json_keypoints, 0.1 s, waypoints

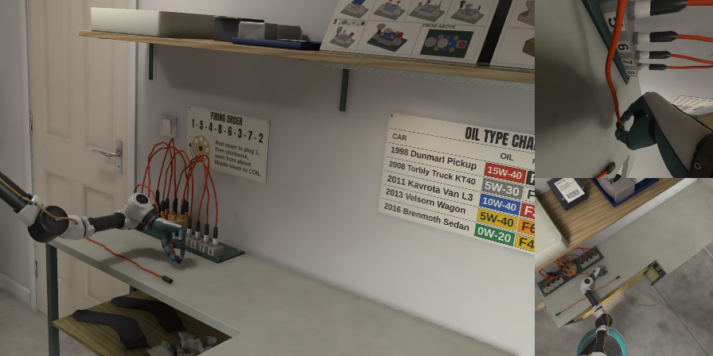R 405 -690 835, -53 -51 -68, 70 -72 0, 2, tips 15 35 124, 17 60 126, 7 44 64, -10 43 57, -22 41 52. Base. Camera -1203 -1607 1595, 90 35 -25, 37 -93 6
{"arm": {"points": [468.7, -628.0, 916.6, 397.8, -681.8, 835.3, 413.1, -697.6, 835.4], "thumb": [15.1, 35.0, 124.4], "index": [16.9, 59.6, 126.1], "middle": [6.8, 44.3, 63.7], "ring": [-10.4, 42.7, 56.7], "little": [-21.6, 41.3, 51.7]}, "base": [0.0, 0.0, 0.000]}

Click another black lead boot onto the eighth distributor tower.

{"arm": {"points": [464.4, -630.5, 975.4, 407.8, -672.0, 877.6, 420.8, -687.2, 878.6], "thumb": [17.0, 53.2, 117.7], "index": [19.1, 41.3, 119.1], "middle": [6.8, 44.2, 64.1], "ring": [-10.7, 43.1, 56.5], "little": [-21.2, 41.1, 51.8]}, "base": [-0.2, -0.7, 0.000]}
